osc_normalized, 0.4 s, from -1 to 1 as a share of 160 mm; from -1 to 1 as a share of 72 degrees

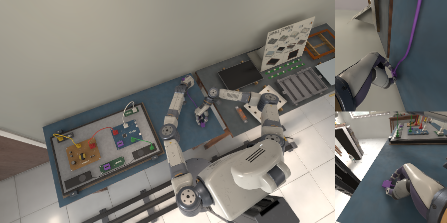R 376 -137 14, -65 12 -75, 19 98 -1, 9, tips 15 30 124, 16 65 125, 7 43 65, -9 41 58, -21 40 52. L 715 -203 15, 74 -12 -66, 15 99 0, 10, tips 15 -28 124, 15 -64 125, 7 -44 65, -10 -41 58, -21 -40 52. Base. Camera 198 294 1166, 29 -21 -93, -49 -87 4

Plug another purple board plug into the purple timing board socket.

[0.007, -0.002, 0.179, -0.017, -0.049, -0.007, 1.00, -0.002, 0.006, -0.001, 0.001, -0.011, -0.002, 0.000, 0.006, -0.009, -0.006, 0.004, -0.004, 0.000, 0.000, 0.000, -0.010, 0.005, 0.224, -0.062, 0.041, 0.066, 1.00, 0.000, 0.000, 0.000, -0.001, 0.008, -0.007, 0.000, -0.006, -0.009, 0.000, 0.000, 0.000, 0.000, 0.000, 0.000, 0.000, 0.000, 0.000]
